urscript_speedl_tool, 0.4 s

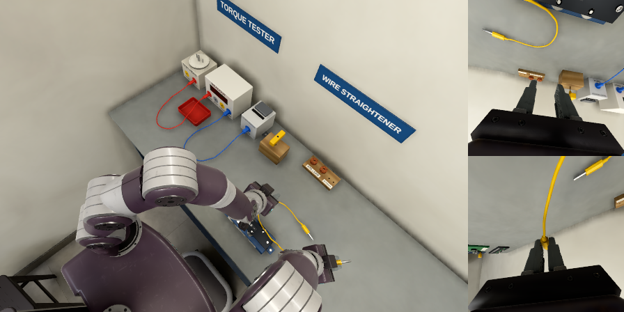R 321 824 84, 73 67 9, -12 0 99, 14. L 144 819 301, 47 75 47, -71 0 71, 38. Base. Camera 996, 2 88 47, 100 -3 0

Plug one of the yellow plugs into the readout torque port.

speedl(in_tool([-0.058, -0.093, 0.050, -0.51, -0.05, -0.45]), a=5) # right
rq_move(255) # right
speedl(in_tool([0.052, -0.207, 0.077, -0.01, 0.11, -0.03]), a=5) # left
rq_move(153) # left
set_base([0.000, 0.000, 0.000])
